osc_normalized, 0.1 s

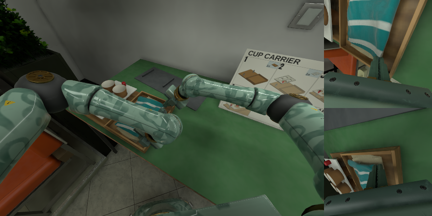R 579 -92 50, 35 44 -83, -52 -64 -56, 2. L 405 44 49, 34 44 -83, -51 -65 -56, 2. Base. Head -9 49. Camera 181 -12 484, 65 -10 -75, -15 -99 0

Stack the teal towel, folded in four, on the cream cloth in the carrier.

[-0.002, 0.001, 0.002, 0.007, 0.000, -0.001, 0.69, 0.000, 0.000, 0.000, -0.001, -0.006, -0.001, 0.69, 0.000, 0.000, 0.000, 0.000, 0.000]
